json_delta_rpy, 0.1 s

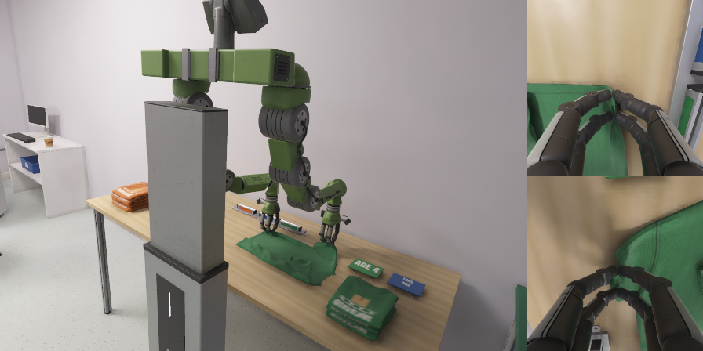R 566 -176 50, 1 0 -100, -100 5 -1, 0, tips 19 -3 147, 18 12 146, -18 8 146, -18 -1 146. L 505 117 28, 1 0 -100, 100 -6 1, 0, tips 18 3 147, 18 -12 146, -18 -10 147, -18 6 148. Base. Camera -673 -700 733, 77 57 -29, 61 -79 6

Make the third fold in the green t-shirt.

{"right": {"position": {"x": -4.5, "y": 0.5, "z": 7.5}, "rotation": {"roll": -0.1, "pitch": -0.3, "yaw": -0.4}}, "left": {"position": {"x": -1.4, "y": 0.0, "z": 2.4}, "rotation": {"roll": 0.1, "pitch": -0.5, "yaw": 0.0}}}
